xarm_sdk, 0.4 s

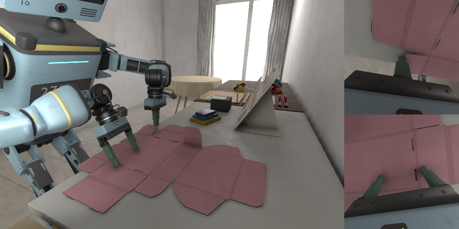R 477 -76 18, 45 3 -89, 7 -100 0, 99. L 426 199 33, 0 1 -100, -3 -100 -1, 0. Base. Camera 865 -517 331, -43 86 -30, 90 44 0
right.set_servo_cartesian([476.6, -76.5, 17.8, -179.9, -26.8, 3.7])
right.set_gripper_position(764)
left.set_servo_cartesian([426.4, 198.6, 32.8, -179.3, 0.3, -1.9])
left.set_gripper_position(0)
base.move(0.0, 0.0, 0.0)

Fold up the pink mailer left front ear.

right.set_servo_cartesian([474.0, -76.6, 6.0, -179.6, -25.6, 4.0])
right.set_gripper_position(765)
left.set_servo_cartesian([426.4, 156.9, 69.8, -179.9, 0.2, -2.0])
